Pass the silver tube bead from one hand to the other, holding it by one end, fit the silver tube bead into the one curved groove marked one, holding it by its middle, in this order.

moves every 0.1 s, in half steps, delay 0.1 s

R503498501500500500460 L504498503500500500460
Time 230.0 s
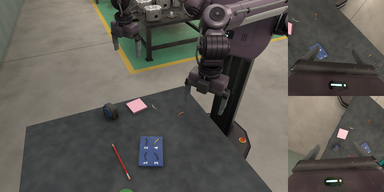C540 R472609449500600500580500439110e506537517 L539624377500600500579500439110e611546407

R507502501495502498460 L499504507501506502460
R513508502485504497460e485512540 L492514518504514507460
R519520506468506492500 L479530536507530512500
R529530507452510487460 L465544557506546520460
R535534506446512484460 L456550569507552526460
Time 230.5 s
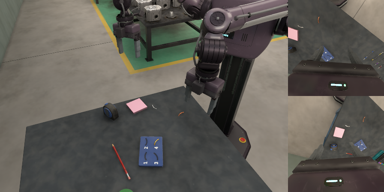C540 R476613449506597478576481437072e500546536 L534631385492600505563509423066e613548403

R534532504445510482460 L455548568507552526460
R534530500448510483473 L458548561505550527473
R534532500449510482500 L460550560502548529500e499530482
R536532499448508480500 L462550559500548530500e495530487
R537532501446508479500e549672565 L459548563498548530500e490534490
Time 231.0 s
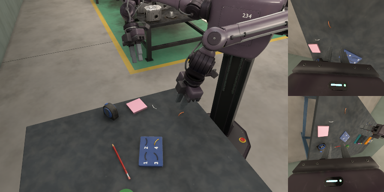C540 R485623450517572433563440451030e499588566 L521645403472595517516522404024e615556397

R540538503441508475500e581652566 L452556571496554534500
R541544508435508472500e608636562 L445564580492560541500
R541542508434506470500e613618541 L444564582488558545500
R540540506436504471500e601596518 L449560578488554545500
R530530502451502476500 L462546557489540535500
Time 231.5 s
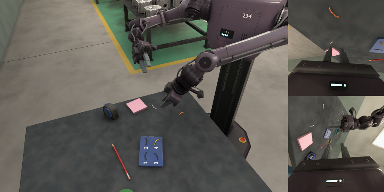C540 R495634451523516404540409495030e526624579 L506661424451582530459509409024e608569396

R521520500469502485500 L476530536492524523500
R513508500485500492500 L489514517495512512500
L499504507498504505500
R504498503
hold
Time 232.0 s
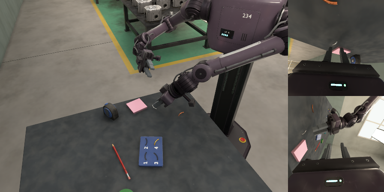C540 R498637451523500403533406508030e532630579 L502666429446578533448500415024e606573396

hold
hold
hold
R504496500 L504498500
hold
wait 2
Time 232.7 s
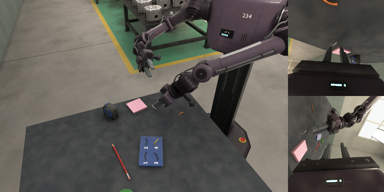C540 R498637451524500403533406508030e532630579 L503665429446578533448500415024e606573396

L499502503500500500490
L496506505
L492514507
L491520505
L496524505
L499522503
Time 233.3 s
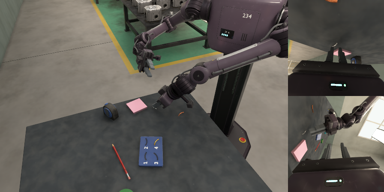C540 R498637451523500403533406508030e532630579 L500669430446578533448500415014e603577397

L501516502
L502508499
hold
hold
hold
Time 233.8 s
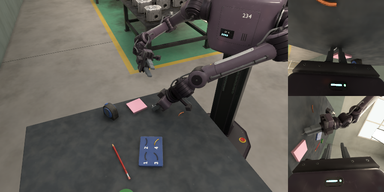C540 R498637451523500403533406508030e532630579 L500673430446578533448500415014e603579398

hold
L503500501500500500486
hold
hold
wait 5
L503490501
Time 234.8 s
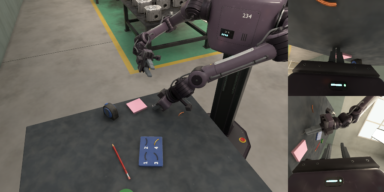C540 R498637451523500403533406508030e532630579 L500673430446578533448500415003e603579398

L503478501
L502464499503496501500e510478497
R504498503500500500492 L504456500508490502500e516480491
L507458501521476505500e531500477
R504498500 L509464500534462504500e543522466
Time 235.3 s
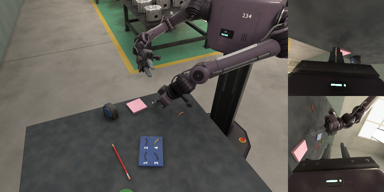C540 R498637451524500403533406508030e532630579 L500666430445577533451502413003e605575396

R504498495 L510466497546452505500e553538460
R506498490 L512466496554448507500e562546460
R507500483 L512464498558450507500
R506498478 L511462499563452507500
R507498476 L511464499566456508500
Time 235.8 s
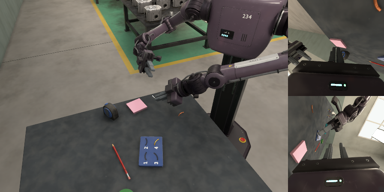C540 R499637448524500403533406508022e531632577 L503656429424555534495547412003e624588385

R508498473 L512466498567460507500e556564486
R510498472 L512464498570464508500e551560493
R510500472 L512462498570468508500e545560499
R510500472 L511464499573472508500e541566505
R510498472 L510464497574478510500e533562510
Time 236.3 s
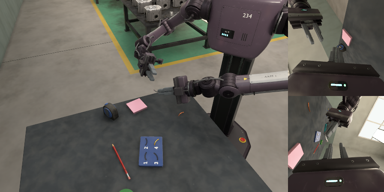C540 R500637440524500403533406508022e527633572 L505646429409528532515592463003e638606383

R508498473 L512466496571482509500e530560513
R507500476 L511470499564486509500e532572521
R508498485 L509478500547492507500e525568525
R504498491 L506486499530496504500e516548521
R504498495 L504492500514498504500e507524512
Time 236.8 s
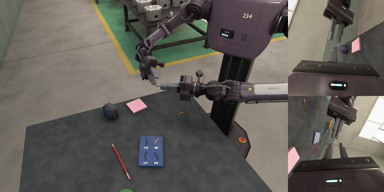C540 R502637434524500403533406508022e524635569 L507639428404505528510598517003e645620387

Le500508504
L503498501
hold
hold
hold
R504498498500502500492
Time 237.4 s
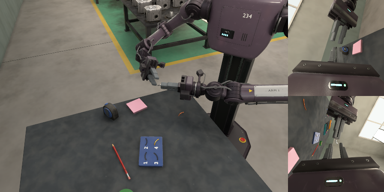C540 R502637434524500403533406508022e524635569 L507638428404502528508597523003e646623389

R505498493502502499500
R507498487505502497500
R507498480505504497500
R508496477
R508498477
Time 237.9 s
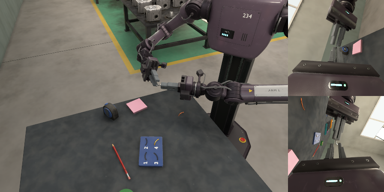C540 R503637429521502402531405504014e523637566 L507638428404502528508597523003e646623389

R505498484
R504500491
hold
hold
hold
R503498501500500500486
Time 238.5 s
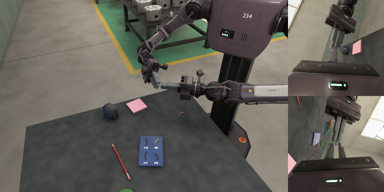C540 R503637427521502402531405504014e522638564 L507638428404502528508597523003e646623389

hold
hold
hold
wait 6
L503498501500500500510
hold
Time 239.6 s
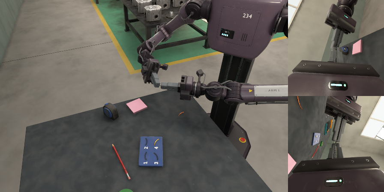C540 R503637427521502402531405504003e522638564 L507638428404502528509597523003e646623388

hold
hold
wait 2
L508498498
L516498491e515506503
R503500496502500504500 L531498474500500500540
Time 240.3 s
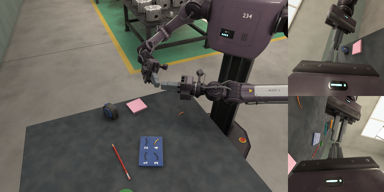C540 R503637427521502402531405504003e522638564 L508638427404502528509597523013e648623389

R501504486505500509500 L551498447500500500540
R495510462513500520500 L561498419500500500540
R488522431524500537500 L564498400500500500540e566468492
R480532416531498549500e428490409 L559500395501500502540e558466494
R479534414533494553500e435492392 L553500404501500502540
